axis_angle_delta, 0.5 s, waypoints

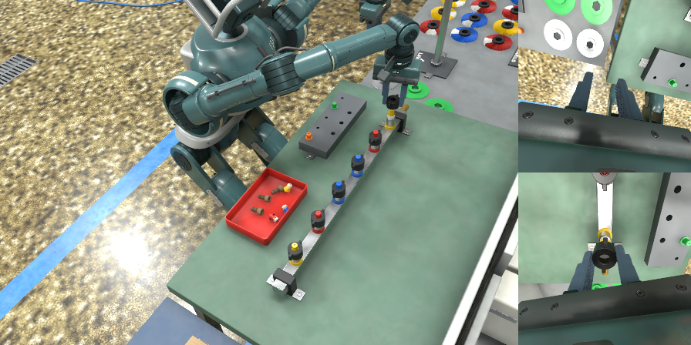R 485 84 144, 1 -1 -100, -97 -22 0, 31. L 324 299 167, -1 1 -100, 2 -100 -1, 34. Base. Camera 820 -873 986, -44 50 -74, 82 56 -11

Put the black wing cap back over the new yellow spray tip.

right position: 0.0 0.0 -0.8; rotation: 0.74 0.67 0.02 0.7; gripper: 0.0
left position: 0.0 0.1 0.0; rotation: 0.56 0.01 0.83 0.4
base: 0.0 0.0 0.0
